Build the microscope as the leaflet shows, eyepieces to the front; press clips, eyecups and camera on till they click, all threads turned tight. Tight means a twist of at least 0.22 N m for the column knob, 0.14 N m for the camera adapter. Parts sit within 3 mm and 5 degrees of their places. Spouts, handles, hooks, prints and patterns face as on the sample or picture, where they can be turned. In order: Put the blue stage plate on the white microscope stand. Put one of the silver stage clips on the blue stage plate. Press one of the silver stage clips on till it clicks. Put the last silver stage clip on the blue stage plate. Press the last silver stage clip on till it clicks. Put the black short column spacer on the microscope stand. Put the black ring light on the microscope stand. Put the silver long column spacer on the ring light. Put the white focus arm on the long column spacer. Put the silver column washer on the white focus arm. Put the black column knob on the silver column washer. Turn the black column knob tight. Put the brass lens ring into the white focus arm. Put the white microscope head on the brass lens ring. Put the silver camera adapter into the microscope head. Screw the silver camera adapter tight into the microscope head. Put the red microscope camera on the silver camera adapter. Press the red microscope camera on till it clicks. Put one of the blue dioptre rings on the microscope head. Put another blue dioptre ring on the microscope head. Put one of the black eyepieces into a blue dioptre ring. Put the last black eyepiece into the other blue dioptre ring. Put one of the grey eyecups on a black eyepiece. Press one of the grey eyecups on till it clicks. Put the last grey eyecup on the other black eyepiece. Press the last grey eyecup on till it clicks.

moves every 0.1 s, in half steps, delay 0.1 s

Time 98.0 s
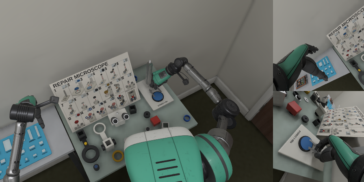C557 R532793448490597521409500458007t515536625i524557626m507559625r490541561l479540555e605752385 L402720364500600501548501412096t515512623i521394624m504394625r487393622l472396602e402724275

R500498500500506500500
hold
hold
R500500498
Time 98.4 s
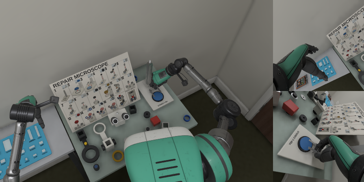C557 R532793448492597521407500462007t515536625i524557626m507559625r490541561l479540555e606752384 L402720364500600501548501412096t515512623i521394624m504394625r487393622l472396602e402724275

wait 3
R500500500
R500502500
R500506498
R500510498
R500510500
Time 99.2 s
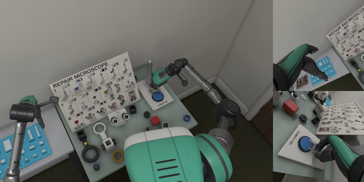C557 R532793448492598521407500462007t515536625i524557626m507559625r490541561l479540555e606752384 L402720364500600501548501412096t515512623i521394624m504394625r487393622l472396602e402724275

R500510500
R500510500
R500510500
R500510500
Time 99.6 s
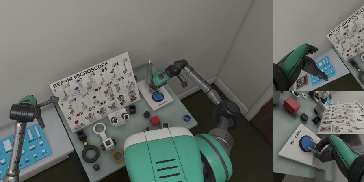C557 R532796448492598521407500462007t515536625i524557626m507559625r490541561l479540555e606753384 L402720364500600501548501412096t515512623i521394624m504394625r487393622l472396602e402724275

hold
R502502498
hold
hold
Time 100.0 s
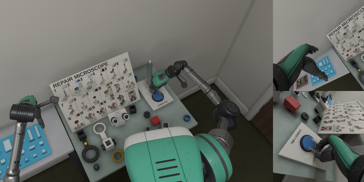C557 R532797448492597521407500462007t515536625i524557626m507559625r490541561l479540555e606753384 L402720364500600501548501412096t515512623i521394624m504394625r487393622l472396602e402724275

R500500500t501504499m500498500
Rt500501500i500499500m500499500
Rt500499500i500501500m500501500
Rt500499500i500501500
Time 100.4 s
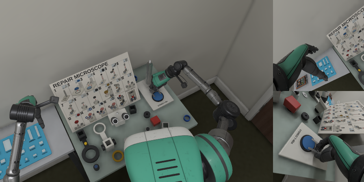C557 R532797448492598521407500462007t515536625i524557626m507559625r490541561l479540555e606753384 L402720364500600501548501412096t515512623i521394624m504394625r487393622l472396602e402724275

Rt500498500i500502500m500502500
Rt500497500i500503500m500503500
Rt500496500i500505500m500505500
Rt500496500m500503500r500500502l500500501
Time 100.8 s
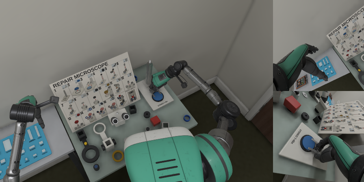C557 R532797448492598521407500462012t515534625i524560626m507562625r490541561l479540555e606753384 L402720364500600501548501412096t515512623i521394624m504394625r487393622l472396602e402724275

Rm499500500l500500502
Rm500499500r500499503
Rm500499500r500500502l500500502
R500492500r500500502
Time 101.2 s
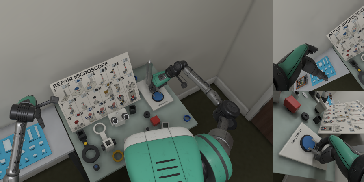C557 R532797448492598521407500462019t515530625i524564626m506564625r491540564l479540557e606753384 L402720364500600501548501412096t515512623i521394624m504394625r487393622l472396602e402724275

R500486498
R503480496l500499501
R505480493
R506486491
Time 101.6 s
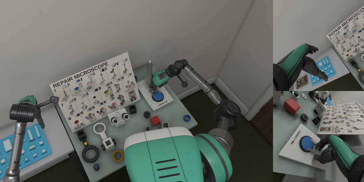C557 R532794447492597521407500462019t515530625i524564626m507564625r491541565l478539559e606753384 L402720364500600501548501412096t515512623i521394624m504394625r487393622l472396602e402724275

R506494491500504502500
R503498494497522506500
R500498498496544510500e540486478
R500498500496568513500
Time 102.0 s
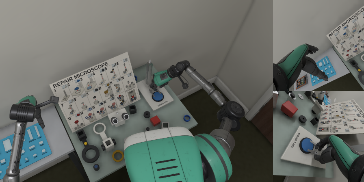C557 R533793446492598520404498473019t515530625i524564626m507564625r491541565l478539559e610752382 L402721364500600501548501412096t515512623i521394624m504394625r487393622l472396602e402724275

R502500500493582517500
R502500498493582517500
R500500498493578517500
R498500498495576517500
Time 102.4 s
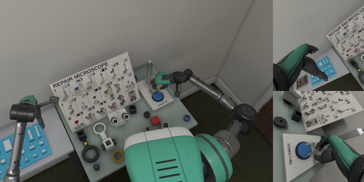C557 R533793446493598521403488523019t515530625i524564626m507564625r491541565l478539559e621746375 L402720364500600501548501412096t515512623i521394624m504394625r487393622l472396602e402724275

R496500497495574517500e512502486
R496500497493570515500e502524490
R500498500496564513500
R501498504496554512500
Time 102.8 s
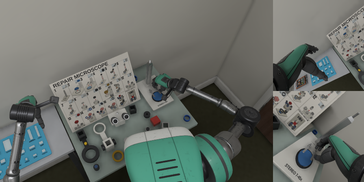C557 R533793445492598520435480573019t515530625i524564626m507564625r491541565l478539559e624746372 L402720364500600501548501412096t515512623i521394624m504394625r487393622l472396602e402724275

R498500510493532507500
R497504516490512500500
R497506518490502498500
R496506513490498498500
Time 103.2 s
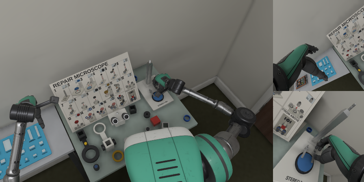C557 R533794448493598516451482586019t515530625i524564626m507564625r491541565l478539559e621751373 L402720364500600501548501412096t515512623i521394624m504394625r487393622l472396602e402724275

hold
hold
R500498500
hold
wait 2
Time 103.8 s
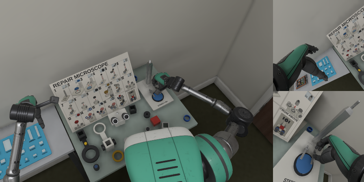C557 R532794449493599513451485586019t515530625i524564626m507564625r491541565l478539559e619752375 L402720364500600501548501412096t515512623i521394624m504394625r487393622l472396602e402724275

R502498498502500502500
R503498494504500503500
R506498491508500503500
R510498489511500506500
R510498487511500508500
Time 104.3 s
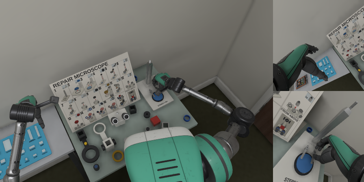C557 R532794448491598516451482585019t515530625i524564626m507564625r491541565l478539559e621751373 L402720364500600501548501412096t515512623i521394624m504394625r487393622l472396602e402724275

R509498485511500506500
R506498489508500503500
R503498494504500503500
R500500498502500502500
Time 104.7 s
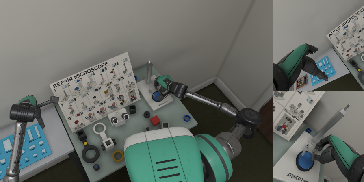C557 R534794446487596523452473583019t515530625i524564626m507564625r491541565l478539559e625747370 L402720364500600501548501412096t515512623i521394624m504394625r487393622l472396602e402724275

hold
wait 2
R500500500
R500506500
R500508500
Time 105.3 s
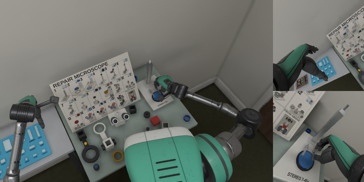C557 R534794446486596524452472583019t515530625i524564626m507564625r491541565l478539559e626747370 L402720364500600501548501412096t515512623i521394624m504394625r487393622l472396602e402724275

R502506498
R502504498
hold
R500502500t500499500
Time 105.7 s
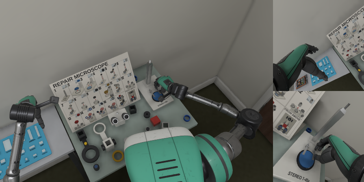C557 R534795445486596524452472583017t515531625i524564626m507564625r491541565l478539559e626747370 L402720364500600501548501412096t515512623i521394624m504394625r487393622l472396602e402724275

hold
hold
Rt500498500
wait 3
R498500500t500498500
R496500499
Rt500498500
hold
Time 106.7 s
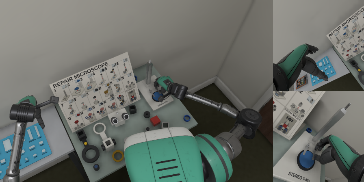C557 R534795445486596524452472583018t515531624i524564626m507564625r491541565l478539559e626748370 L402720364500600501548501412096t515512623i521394624m504394625r487393622l472396602e402724275

R500498498t501498501
R500496498
R500494500
R497494506498500498500t500500501
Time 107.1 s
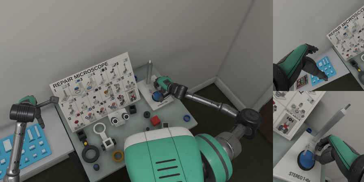C557 R534795445486596524452472583019t515529624i524564626m507564625r491541565l478539559e626747370 L402720364500600501548501412096t515512623i521394624m504394625r487393622l472396602e402724275

R494496509494500497500t500501500
R491500515489500494500t500502500
R489502518485500491500
R490502514487500492500
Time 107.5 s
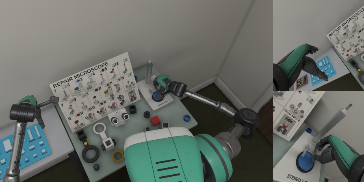C557 R533794447489597520451477584019t515529625i524564626m507564625r491541565l478539559e623750372 L402720364500600501548501412096t515512623i521394624m504394625r487393622l472396602e402724275

R494500509493500495500
R497498506496500497500
hold
hold
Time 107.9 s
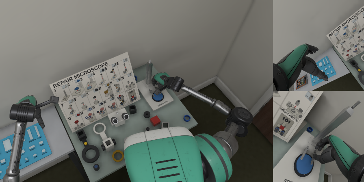C557 R531795449493599513451485586018t515530625i524564626m507564625r491541565l478539559e618753375 L402720364500600501548501412096t515512623i521394624m504394625r487393622l472396602e402724275

hold
R502504500
R502510500
R502514500
